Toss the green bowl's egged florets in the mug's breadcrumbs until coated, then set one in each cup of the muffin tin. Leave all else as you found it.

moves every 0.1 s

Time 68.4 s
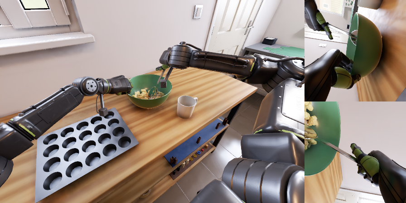C539 R529562398549560564428486568000t563597579i522547560m505546557r488543552l471547555e593539324 L469587380498574567408524470000t515458624i521446626m505445625r488442621l472450610e418560274 E466539

R531500518
R525499526
R516499533
R506500536i500501498e488490508
R495500536
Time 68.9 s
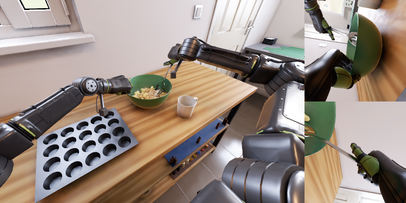C539 R538562412548562563428486568000t564597579i522547560m505546557r488543553l471547555e595541323 L469587380498574567408524470000t515458624i521446627m505445625r488442621l472450610e418560274 E466539

R486499534
R476500528 Lt505471485m500507496
R468499520
R464498509502500498500r500501498
R462498499
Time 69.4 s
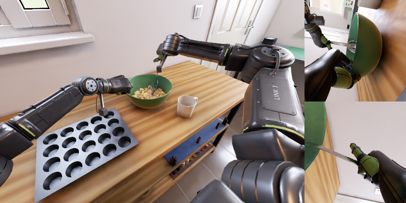C539 R525562425549561562428488568000t565596579i522547560m505546557r488543551l471547555e579534332 L469587380498574567408524470000t515458624i521446627m504445625r488442621l472450610e418560273 E466539

R464498487e479491507
R468498477r500501498e486491503
R476497469
R485497463
R497497461
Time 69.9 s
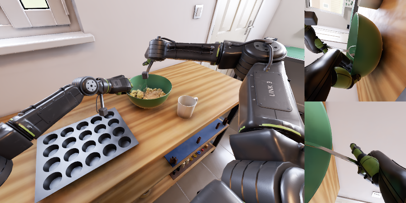C539 R510562411549559564428487568000t564596579i522547560m505546557r488543550l471547555e574530333 L469587380498574567408524470000t516458624i521446627m504445625r488442621l472450610e418560273 E466539

R507499462r500501498
R518500467 Lt505472486i497523489m500507497r499502499
R527499473m500501497e530508486
R533499483
R536500493
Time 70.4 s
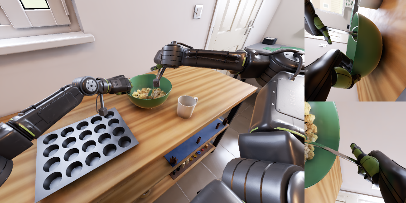C539 R523562397549560563428487568000t564597579i522547560m505545556r488542549l471547555e588535327 L469587380498574567408524470000t516458624i523446626m504445625r487442621l472450610e418560274 E466539

R535501504
R532500513
R525499522
R518500529 L499500499
R507500534i501501498
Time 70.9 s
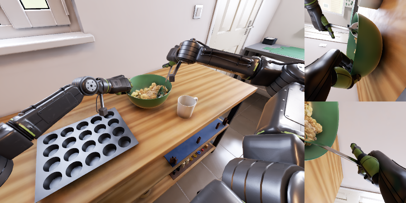C539 R536562407549561563428487568000t564597579i522547560m505545556r488542549l471547555e596541322 L469587380498574567408524470000t516458624i523446626m504445625r487442621l472450610e418560274 E466539

R496499536e482488512
R485499533e475484515
R475499527e470486517
R468500515e469488516 Lt504472486i496524488m500506497
R465500503
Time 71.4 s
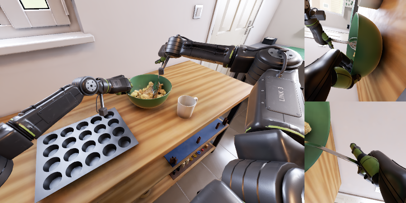C539 R525563422549561562428488568000t565596579i523546560m505545556r488543549l471547555e582534330 L469587380498574567408524470000t516458624i522446626m504445625r487442621l472450610e418560273 E466539

R467498490i500501497
R471497480502500500500
R480498471
R491498466
R505498466e516500492
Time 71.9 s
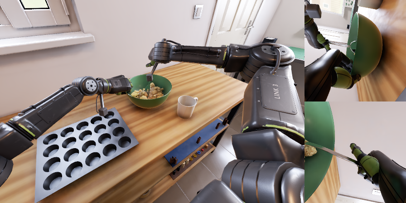C539 R515563409549559564428487568000t565596579i523546560m505545556r488543549l471547555e578532332 L469587380498574567408524470000t516458624i522447626m504445625r487442621l472450610e418560273 E466539

R516499467e524503488
R525498475
R531498486
R532499499
R530499510
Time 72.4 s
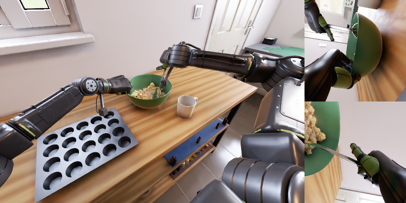C539 R530563402549560564428486568000t564596579i523546560m505545556r488543549l471547555e593538325 L469587380498574567408524470000t516458624i522447626m504445625r487442621l472450610e418560274 E466539

R524499521
R517499526
R509498517 Lt504472486i497525487m501505498r501502500
R503498505
hold
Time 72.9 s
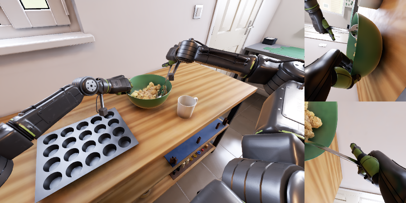C539 R536563410549560563428487568000t565597579i523546560m505545556r488543549l471547555e595540323 L469587380498574567408524470000t516458624i521446626m504445625r488442621l472450610e418560274 E466539

hold
R497499515
R491499529e479487513
R480498530e471483516
R472497523
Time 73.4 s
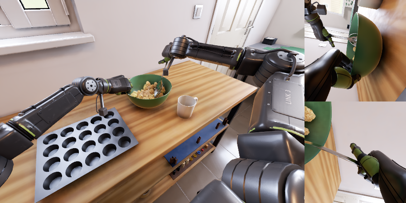C539 R530563421549560563428487568000t565596579i523546560m505545556r488543549l471547555e587535328 L469587380498574567408524470000t516458624i521447626m504445625r488442621l472450610e418560274 E466539

R465498510
R462498498
R465497486
R471497477
R480498470e495493500
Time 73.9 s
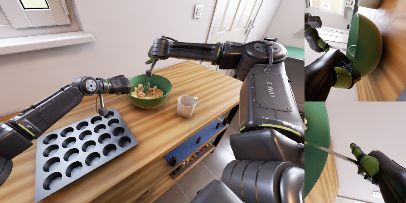C539 R513563416549559564428487568000t565596579i522546560m505545556r488543549l471547555e574531333 L469587380498574567408524470000t516458624i521447626m504445625r488442621l472450610e418560273 E466539

R489498466 Lt504473487r500503499
R499497464r499501498
R510498466
R520498470
R527498477r500501498
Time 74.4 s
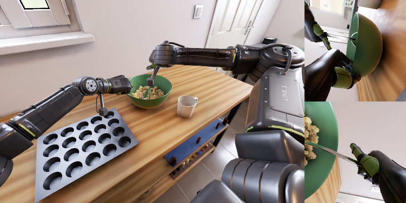C539 R516562400549559564428487568000t564596579i522546560m505545556r487542549l471547555e583532330 L469587380498574567408524470000t515459624i521447626m504445625r487442621l472450610e418560273 E466539

R532499486
R535500496
R534500506
R531500515e517510488
R525500524
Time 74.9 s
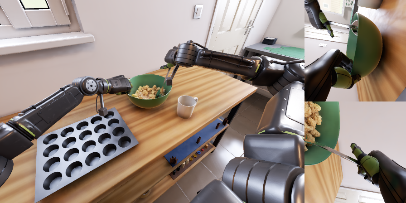C539 R535562402549560563428486568000t564597579i523546559m504545556r487542549l471547555e596540322 L469587380498574567408524470000t515459624i521447626m504445625r487442621l472450610e418560274 E466539

R517499531
R507500534
R497499534
R485500529
R476501520
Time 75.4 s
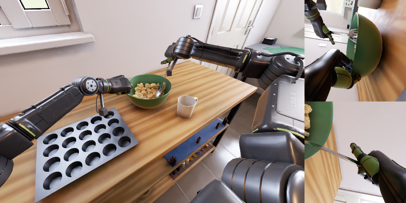C539 R533563419548561562428487568000t565596579i523546559m504545556r487543549l471547555e590537326 L469587380498574567408524470000t515459624i521447626m504445625r487442621l472450610e418560274 E466539

R472501505 Lm500504499
R474501490
R483500479e496495501
R492498473
R499497471
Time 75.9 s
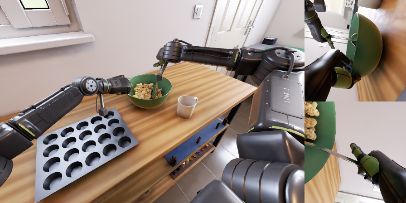C539 R525564413549559564428487568000t565596579i523546560m504545556r487542549l471547555e585534329 L469587380498574567408524470000t515459624i521447626m504445626r487442621l472450610e418560273 E466539

R499498471
R491497473
R482496478
R474496489
R471496502
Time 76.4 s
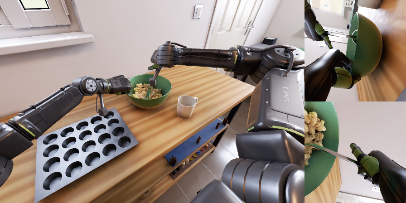C539 R516563402549559564428487568000t565596579i523546560m504545556r487542549l471547555e584533329 L469587380498574567408524470000t515459624i521447626m504445626r487442621l472450610e418560274 E466539

R476496516e474488510
R484497526e477492508
R494498533e483498507
R504499534
R515498531
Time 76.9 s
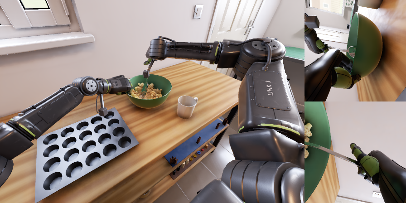C539 R512563418550560563428488568000t565596579i523546559m504545556r487542549l471547555e573530334 L469587380498574567408524470000t515459624i521447626m504445626r487442621l472450610e418560273 E466539

R524498526
R531499517
R534499507
R535499496e527507488
R533500487
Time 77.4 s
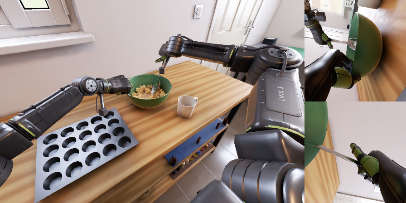C539 R529562423548560563428487568000t565597579i523546559m504545556r487542549l471547555e582534330 L469587380498574567408524470000t515459624i521447626m504445626r487442621l472450610e418560273 E466539

R528500476
R521501469 Lt504474487r500503499
R510501464
R498502462m501502497
R485501466
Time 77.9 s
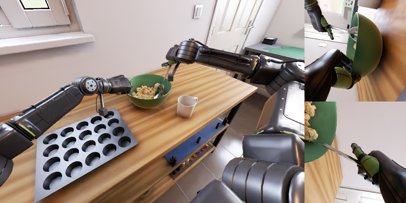C539 R535562406548561563429485569000t563598579i522546559m505544556r487541549l471547555e596540323 L469587380498574567408524470000t515459624i521447626m504445626r487442621l472450610e418560274 E466539

R475501473e491490505
R468501484
R465498496r500502498
R468499510
R473498521
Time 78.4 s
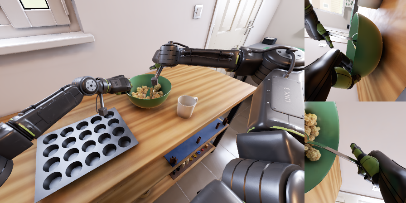C539 R520563403550559563428487568000t564597579i522546559m505544556r487541548l471547555e585533329 L469587380498574567408524470000t515459624i521447626m504445626r487443621l472450610e418560274 E466539

R485499529
R499499532e487497506
R513499528e499500501
R523498520500499500500
R531499510
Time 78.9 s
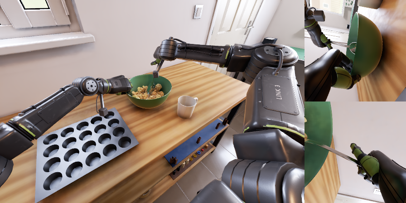C539 R523564419549560563428488568000t564597579i522546559m505544556r487541548l471547555e580533331 L469587380498574567408524470000t515459624i521447626m504445626r487443621l472450610e418560273 E466539

R534498499
R530498485
R523497473
R511498467
R499499466
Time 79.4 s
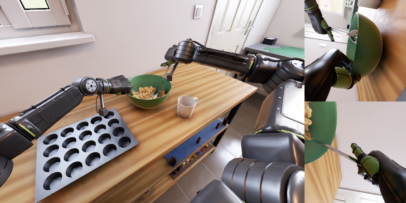C539 R534563408548560563428486568000t563598579i522546559m505544556r487541548l471547555e594540324 L469587380498574567408524470000t515459624i521447626m504445626r487443621l472450610e418560273 E466539

R486500469
R476498474e490489505
R467497485e479481511
R463497496
R464498509
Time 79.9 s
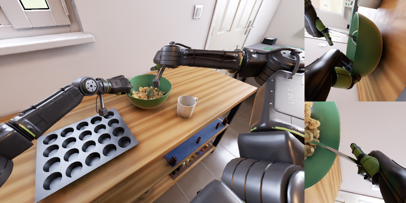C539 R519563400550559564427488568000t564597579i522546559m505544556r487541548l471547555e587534328 L469587380498574567408524470000t515459624i521447626m504445626r487443621l472450610e418560273 E466539

R469497519
R478497527
R488498532e478495508
R500498534500500501500
R510497533
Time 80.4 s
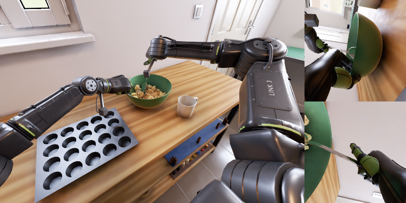C539 R511562415550560563427489568000t565596579i523546559m505544556r487542548l471547555e573529333 L469587380498574567408524470000t515459624i521447626m504445626r487443621l472450610e418560274 E466539

R521498528
R530499522
R535499512
R537498501e526508490
R537498490e531509486
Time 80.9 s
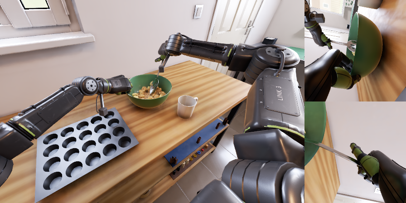C539 R529562424548561563427487568000t565597579i523546559m505545556r487542549l471547555e581534331 L469587380498574567408524470000t515459624i521447626m504445626r487443621l472450610e418560274 E466539

R533500483e531511484
R520501487
R507501495
R502501499
hold
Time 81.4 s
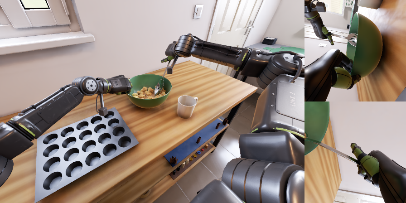C539 R535562421547562563428486568000t564597578i523546559m505544556r487542549l471547555e590537327 L469587380498574567408524470000t515459624i521447626m504445626r487443621l472450610e418560274 E466539

R503501497 Lt504474488m500503499r501504498
R508501485
R512501471
R508500463
R499501461
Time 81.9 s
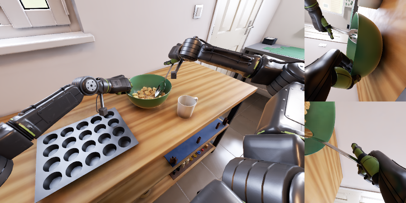C539 R538561408548562563429485569000t562598578i522546559m505544556r488540548l471547555e596541322 L469587380497574567408524470000t515459624i521447626m504445626r488443621l472450610e418560274 E466539

R487501464 Lr500502499
R476501468
R467499476e484484510
R463498486r500503498e477480514
R462497497e471479516
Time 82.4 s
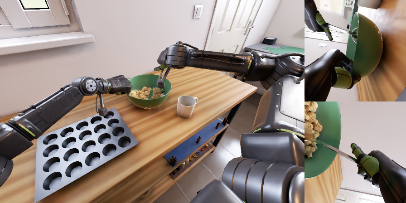C539 R523562397550559563428488568000t563597579i522546560m505544556r488540548l471547555e591537325 L469587380497574567408524469000t515459624i521447626m504445626r487443621l472450610e418560274 E466539

R464498508e468482516
R469498518e469487514
R475498525e471491512
R485498531e478496509
R495498535e484500507
